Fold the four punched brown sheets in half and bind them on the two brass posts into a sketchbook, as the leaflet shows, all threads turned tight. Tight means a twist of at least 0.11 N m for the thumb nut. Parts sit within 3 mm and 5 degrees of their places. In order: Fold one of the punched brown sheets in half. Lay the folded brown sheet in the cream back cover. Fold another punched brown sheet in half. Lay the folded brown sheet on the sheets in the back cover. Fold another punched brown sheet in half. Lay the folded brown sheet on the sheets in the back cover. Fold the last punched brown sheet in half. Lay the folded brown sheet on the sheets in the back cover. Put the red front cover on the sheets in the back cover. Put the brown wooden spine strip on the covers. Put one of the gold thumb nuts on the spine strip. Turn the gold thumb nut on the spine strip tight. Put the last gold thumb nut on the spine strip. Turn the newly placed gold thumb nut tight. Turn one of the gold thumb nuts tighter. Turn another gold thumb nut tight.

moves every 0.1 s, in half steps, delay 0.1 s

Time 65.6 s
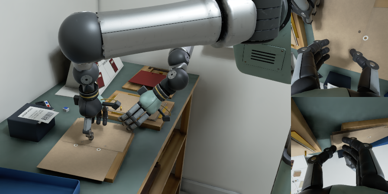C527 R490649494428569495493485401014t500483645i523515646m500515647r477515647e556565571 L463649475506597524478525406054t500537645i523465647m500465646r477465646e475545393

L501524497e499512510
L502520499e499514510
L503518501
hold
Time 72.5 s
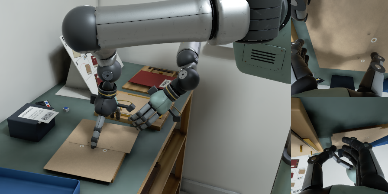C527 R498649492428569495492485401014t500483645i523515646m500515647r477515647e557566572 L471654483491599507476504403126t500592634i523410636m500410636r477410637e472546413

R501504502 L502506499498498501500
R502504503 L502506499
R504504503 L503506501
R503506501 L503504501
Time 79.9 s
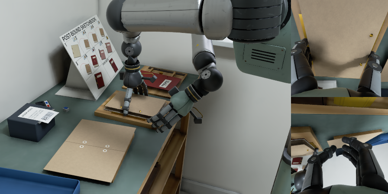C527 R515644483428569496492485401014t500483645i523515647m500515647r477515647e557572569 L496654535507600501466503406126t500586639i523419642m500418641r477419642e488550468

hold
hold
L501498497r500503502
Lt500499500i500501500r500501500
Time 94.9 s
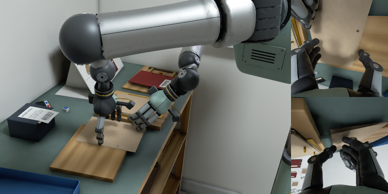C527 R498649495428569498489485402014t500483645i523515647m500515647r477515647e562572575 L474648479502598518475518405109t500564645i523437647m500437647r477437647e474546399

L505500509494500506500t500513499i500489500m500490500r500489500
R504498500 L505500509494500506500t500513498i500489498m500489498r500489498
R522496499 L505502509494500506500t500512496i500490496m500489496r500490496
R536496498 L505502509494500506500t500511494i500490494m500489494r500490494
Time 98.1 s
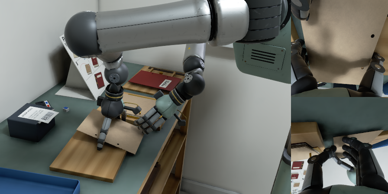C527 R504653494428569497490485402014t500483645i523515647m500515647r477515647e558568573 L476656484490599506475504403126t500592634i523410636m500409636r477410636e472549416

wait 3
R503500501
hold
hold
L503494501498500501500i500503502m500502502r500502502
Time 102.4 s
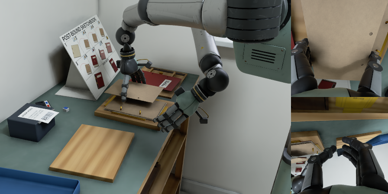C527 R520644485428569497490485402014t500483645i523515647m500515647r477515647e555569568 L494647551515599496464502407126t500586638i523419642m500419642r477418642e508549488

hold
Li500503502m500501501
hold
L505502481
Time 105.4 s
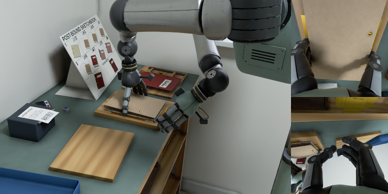C527 R520644484428569497490485402014t500483645i523515647m500515647r477515647e555569568 L496654535514599498464503407126t500586639i523420643m500419642r477419642e490551470

hold
Lt500501499i500500499m500499500r500500499
Lt500501498i500500499m500499499r500499499
Lt500503497i500498498m500498498r500497498
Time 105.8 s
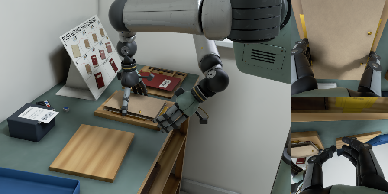C527 R520644484428569497490485402014t500483645i523515647m500515647r477515647e555569568 L495654535514599498464503407126t500587638i523418641m500417642r477417641e490551470

Lt500504497i500496497m500497497r500496497
Lt500503498i500496497r500497498
Lm500496498r500497498
Li500497498m500497498
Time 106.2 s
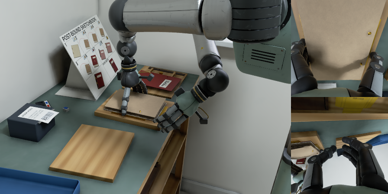C527 R520644484428569497490485402014t500483645i523515647m500515647r477515647e555569568 L495654535514599498464503407126t500590635i523414638m500414639r477413639e490551470

L503494498503500501500
L503474496510496506500i500498499m500498499r500499499
L500458496515494510500r500499499
L501468497510496506500
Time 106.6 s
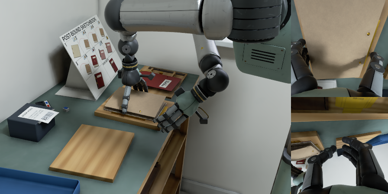C527 R520644485428569497490485402014t500483645i523515647m500515647r477515647e555569568 L495649535510599504466507406126t500590635i523412637m500411637r477412638e485548464

Li500499500
L502498499
L502498499500500500500
hold
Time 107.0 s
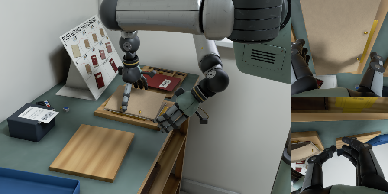C527 R520644484428569497490485402014t500483645i523515647m500515647r477515647e555569568 L495648535510599505467508406126t500590635i523411637m500411637r477412637e485548463

L501498497503500501500t500499501i500503502m500503502r500501501
L502494495504500500500t500495503i500506504m500507504r500505503
L504488491507500501500t500492506i500509506m500510506r500508506
L504486491509500500500t500489507i500511507m500511507r500510507e485490477
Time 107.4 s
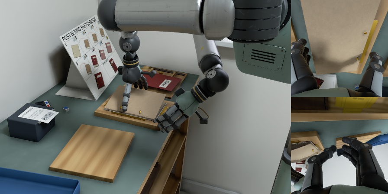C527 R520644484428569497490485402014t500483645i523515647m500515647r477515647e555569568 L495646534509599509467511406126t500587638i523416641m500417641r477415640e483547459

L504488491509500500500t500489507i500512506m500510506r500511507
L504488491509500500500t500489505i500512504m500511504r500512504
L502490492510500501500t500490503i500511502m500497498r500501500
L501494490509500500500t500492502i500510501
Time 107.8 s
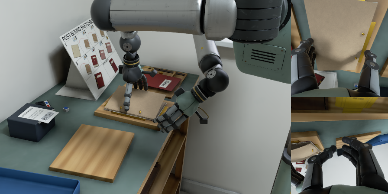C527 R520644484428569497490485402014t500483645i523515647m500515647r477515647e555569568 L496644532509598516467518407126t500575644i523431647m500427646r477427646e479546453

L504496491509500500500i500509500
L507498492509500500500t500496500i500510500r500497499
L505498493509500500500t500494500i500510500
L505498493509500500500t500492500i500504500
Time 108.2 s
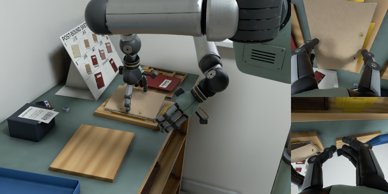C527 R520644484428569497490485402014t500483645i523515647m500515647r477515647e555569568 L496644531510597522467524409126t500568645i523443647m500420643r477422644e477547447

L504500491509498500500t500491500i500504500
L501506490t500493500i500503500
L499512489t500495500
L500512496t500496500
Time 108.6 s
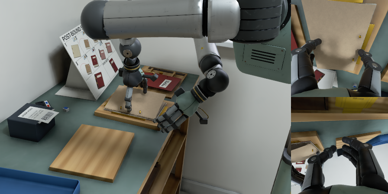C527 R520644484428569497490485402014t500483645i523515647m500515647r477515647e555569568 L496645529510596526468528410122t500559646i523447647m500419643r477421644e476549443

L501514497t500497499
L502518499t500497499
L503522498t500499500
L503518498t500503502i500503500m500502501r500503502
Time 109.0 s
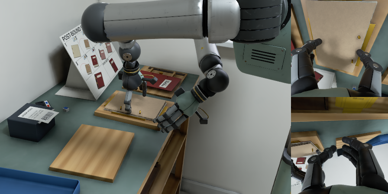C527 R520644484428569497490485402014t500483645i523515647m500515647r477515647e555569568 L496648529509596525468527409118t500555644i523447647m500419643r477421644e476550443

L504516500502502499500t500495503i500507500m500507503r500508503
Lt500485503i500512500m500512505r500513505
Lt500483502i500511500m500511504r500512504
Li500507500
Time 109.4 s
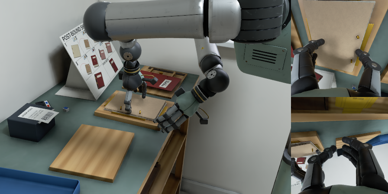C527 R520644484428569497490485402014t500483645i523515647m500515647r477515647e555569568 L496648528508597523467524409104t500551646i523458647m500429647r477433648e477550444

hold
Lt500488501
hold
hold
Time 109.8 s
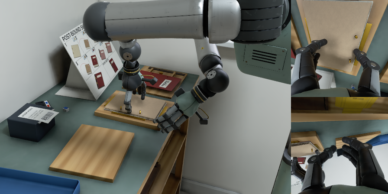C527 R520644484428569497490486402014t500483645i523515647m500515647r477515647e555570568 L496648528508597523467524409098t500548647i523460647m500432648r477436649e477550445

hold
hold
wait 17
L506506506t500493501i500499500m500499500r500499499
L506498506
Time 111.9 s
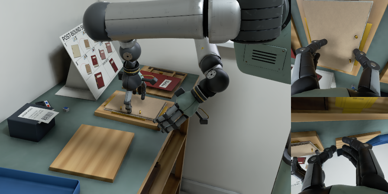C527 R520644484428569497490485402014t500483645i523515647m500515647r477515647e555570568 L496648528508597523467524409098t500547647i523460647m500432648r477436649e477550444

L507490508t500491500i500500501m500501500r500500499
L507486508t500490500i500501500r500501500
L507486508i500501500
hold
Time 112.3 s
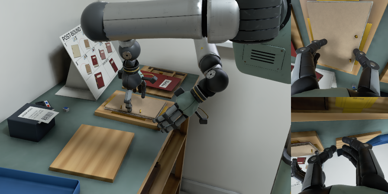C527 R520644484428569497490485402014t500483645i523515647m500515647r477515647e555570568 L496646528509596525467526409096t500547647i523461647m500433648r477436649e476549443

hold
hold
hold
hold
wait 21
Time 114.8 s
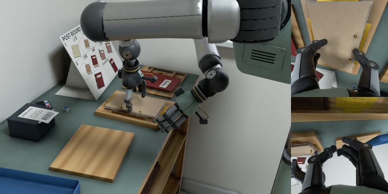C527 R520644484428569497490485402014t500483645i523515647m500515647r477515647e555569568 L496646528510596525467527409095t500546647i523461647m500433648r477436649e476549443

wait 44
L505502504t500494500i500498500
L504506503t500504501i500489501r500499500
Lt500515499i500478500m500500499r500497498
L503498498t500519498i500480499r500497498
L502494495t500520496i500483498
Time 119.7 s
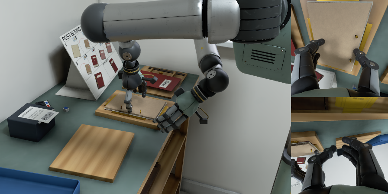C527 R520644484428569497490485402014t500483645i523515647m500515647r477515647e555569568 L496647529510596526467528410101t500552648i523446648m500433647r477435648e476550442

L500492496t500518496
L501484497t500509498
L502478499t500502500i500498500
L503484501
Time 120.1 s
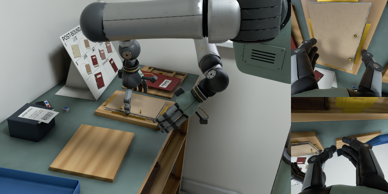C527 R520644484428569497490485402014t500483645i523515647m500515647r477515647e555569568 L496644528510596526467528410119t500570644i523434646m500433647r477433647e475548441

hold
hold
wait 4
L503498501
hold
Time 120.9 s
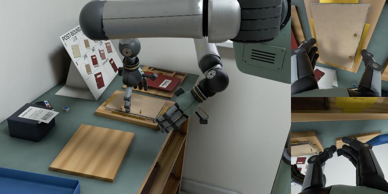C527 R520644484428569497490485402014t500483645i523515647m500515647r477515647e555569568 L496643528510596526467528410118t500569645i523433647m500433647r477433647e475548441

hold
hold
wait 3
Re500508496
R502498499
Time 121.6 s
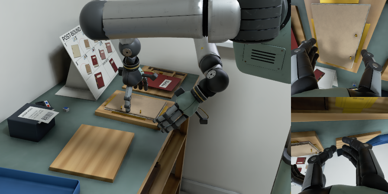C527 R520644484428569497490485402014t500483645i523515647m500515647r477515647e555570568 L496643529510596526467528410118t500569645i523433647m500433647r477433647e475548442

Re500512491 L502498499
Re494510485
Re497514486
R501498497499500503500e496518481
